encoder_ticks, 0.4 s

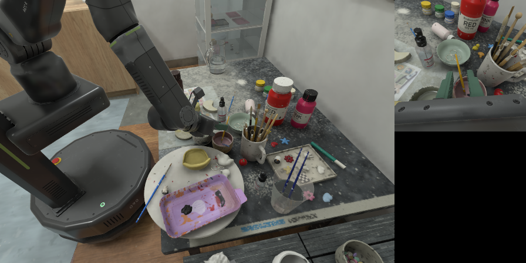R joints 80 69 83 102 43 19, 316 -520 94, 74 -34 -58, -27 -94 21, 26. Torso joints 254. Camera -100 -757 548, 54 45 -71, 58 -81 -7
2959,2833,2994,3208,2539,2263,26,254

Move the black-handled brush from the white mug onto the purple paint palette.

2969,2714,3035,3125,2534,2393,20,254
